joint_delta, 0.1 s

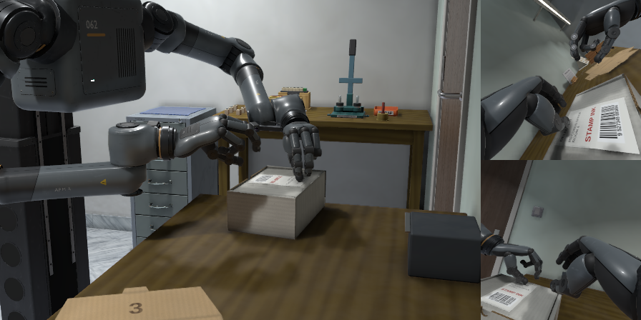R joints -18 33 -34 125 -72 -13 113, 451 -39 966, 61 57 -55, 69 -4 72, 34, tips 17 22 124, 26 72 125, 6 72 125, -13 40 67. L joints 35 70 -66 119 50 1 11, 532 64 909, 30 -49 -82, -42 70 -57, 19, tips 16 -29 123, 25 -65 125, 6 -65 125, -13 -40 67. Torso joints 658. Base. Camera 869 -1021 1192, -39 89 -22, 92 40 -1

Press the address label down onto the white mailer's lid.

R499564522531578486486506t500496500i501503500m500504500r500500500 L500500498499501501500507t501507501i500500500m500500500r500500500 T499 B500500500
